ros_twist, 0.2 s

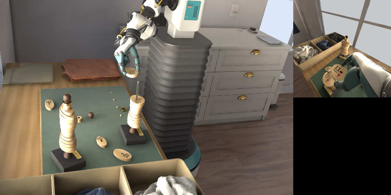R 542 -479 318, 46 20 -86, 39 -92 -1, 35, tips 16 10 124, 15 76 125, 6 45 63, -10 43 56, -22 42 51. Base. Camera 1647 -816 822, -82 31 -47, 30 95 11

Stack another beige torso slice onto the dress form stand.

twist: {linear: {x: 0.077, y: 0.030, z: -0.003}, angular: {x: 0.00, y: 0.00, z: 0.00}}
gripper: {position: 0.020}
thumb: {thumb_x: 0.000, thumb_y: 0.000, thumb_z: 0.000}
index: {index_x: 0.000, index_y: 0.000, index_z: 0.000}
middle: {middle_x: 0.000, middle_y: 0.000, middle_z: 0.000}
ring: {ring_x: 0.000, ring_y: 0.000, ring_z: 0.000}
little: {little_x: 0.000, little_y: 0.000, little_z: 0.000}
cmd_vel: {linear: {x: 0.000, y: 0.000}, angular: {z: 0.00}}
